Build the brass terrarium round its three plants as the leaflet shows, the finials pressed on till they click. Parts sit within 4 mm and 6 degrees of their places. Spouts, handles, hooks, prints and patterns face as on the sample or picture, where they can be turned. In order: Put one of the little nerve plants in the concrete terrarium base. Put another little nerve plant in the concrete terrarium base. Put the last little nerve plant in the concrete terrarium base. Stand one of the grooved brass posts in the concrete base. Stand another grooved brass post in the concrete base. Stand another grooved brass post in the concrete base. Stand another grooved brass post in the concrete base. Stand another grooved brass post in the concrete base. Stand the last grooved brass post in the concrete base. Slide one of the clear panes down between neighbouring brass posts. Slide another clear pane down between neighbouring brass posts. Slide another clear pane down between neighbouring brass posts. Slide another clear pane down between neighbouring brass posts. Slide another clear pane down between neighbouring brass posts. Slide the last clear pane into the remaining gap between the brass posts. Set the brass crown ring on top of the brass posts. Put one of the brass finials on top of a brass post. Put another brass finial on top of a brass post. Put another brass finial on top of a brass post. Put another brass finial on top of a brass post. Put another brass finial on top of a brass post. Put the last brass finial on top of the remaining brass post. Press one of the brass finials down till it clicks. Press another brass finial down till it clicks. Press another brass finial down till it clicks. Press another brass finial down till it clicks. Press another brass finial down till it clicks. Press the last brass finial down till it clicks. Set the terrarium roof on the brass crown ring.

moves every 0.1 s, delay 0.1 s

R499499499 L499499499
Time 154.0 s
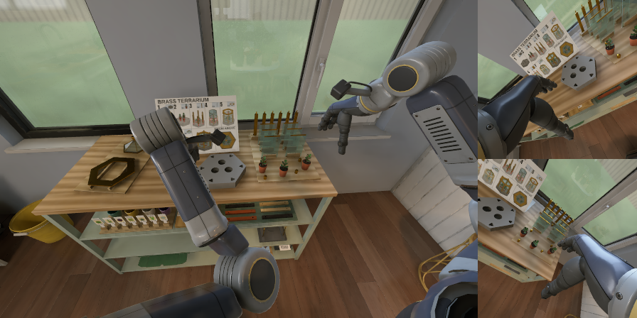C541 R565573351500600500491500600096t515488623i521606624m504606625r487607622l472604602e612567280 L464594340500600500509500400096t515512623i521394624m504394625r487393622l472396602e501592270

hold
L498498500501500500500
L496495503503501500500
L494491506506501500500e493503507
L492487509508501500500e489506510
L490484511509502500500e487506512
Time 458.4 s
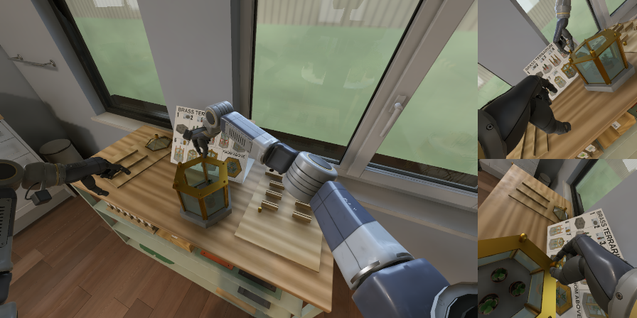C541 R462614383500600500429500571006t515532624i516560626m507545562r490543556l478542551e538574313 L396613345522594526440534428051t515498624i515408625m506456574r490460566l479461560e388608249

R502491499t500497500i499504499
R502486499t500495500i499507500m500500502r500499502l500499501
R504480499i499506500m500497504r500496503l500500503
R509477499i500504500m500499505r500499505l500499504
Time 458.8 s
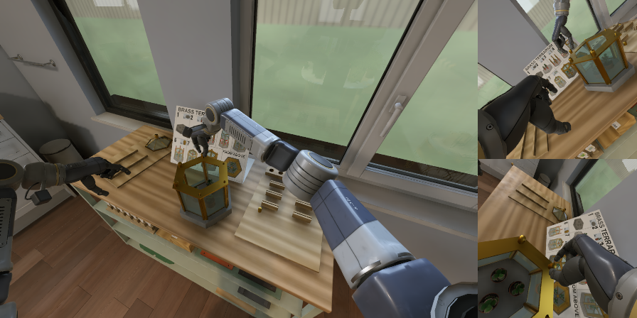C541 R462609383500600500429500571013t515527624i515565625m507545564r490542557l478541552e538572313 L396613344522594526440534428051t515498624i515408625m506456574r490460566l479461560e388608249

R523484499m500499508r500499503
R537495498r500501505l501497504
R546506497m500500505l501498503e541513500
R549513494r500501503l501499503e544516497
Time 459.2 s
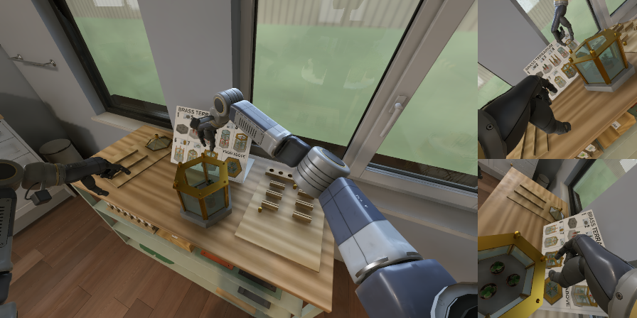C541 R473604383500600501429500571015t515526624i515568625m507543572r490541562l478539557e552574314 L396613345522594526440534428051t515498624i515408625m506456574r490460566l479461560e388608249

R548519488m499500502r500500502
R547521483l500500502
R544523479499499500500m500500501l500500501
R542524475r500499501
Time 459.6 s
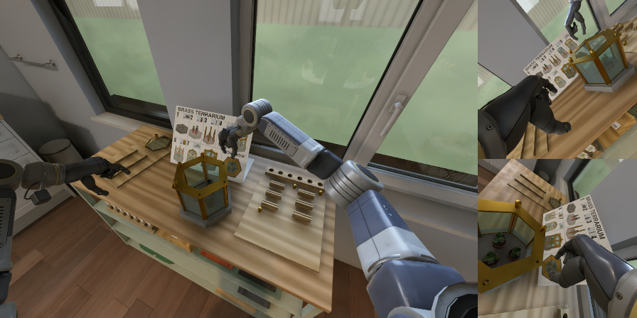C541 R494613377500600501429500571015t515525624i515568625m506543574r490541565l479539559e571584308 L396613344522594526440534428051t515498624i515408625m506456574r490460566l479461560e387608249

R539525471e538524476
R535526468
R530529465
R526531465
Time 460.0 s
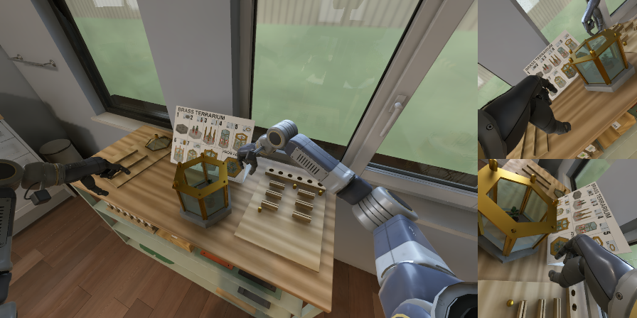C541 R509624364500600500429500570015t515525624i515568625m507543574r490540566l479539560e587597295 L396613345522594526440534428051t515498624i515408625m506456574r490460566l479461560e387608249

R521533467
R517534470e515524468
R512532476e510519473
R508529483
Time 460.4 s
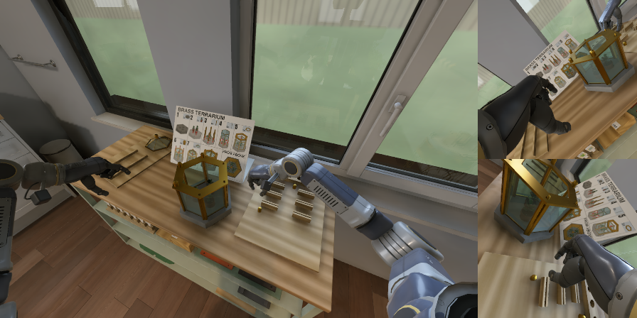C541 R517637352500600500429500570015t515525624i515568625m507543574r490540566l479539560e592606284 L396613345522594526440534428051t515498624i515408625m506456574r490460566l479461560e387608249

R505524490
R503518495
R501510498
R501505499
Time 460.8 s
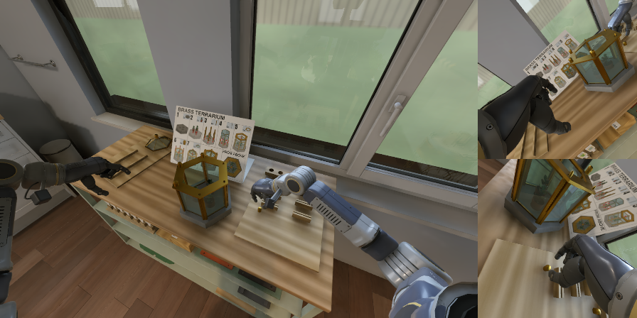C541 R519648347500600500429500570015t515525624i515568625m507543574r490540566l479539560e593612276 L396613345522594526440534428051t515498624i515408625m506456574r490460566l479461560e387608249

hold
hold
R500499499
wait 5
R500500500
hold
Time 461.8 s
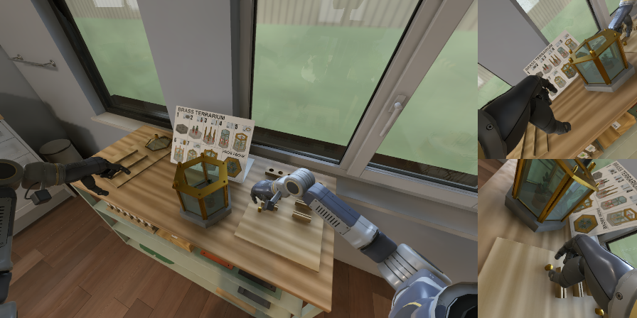C541 R519649347500600500429500570015t515525624i515568625m507543574r490540566l479539560e593612276 L396613345522594526440534428051t515498624i515408625m506456574r490460566l479461560e387608249

hold
hold
R501506499
R502513499500499501500
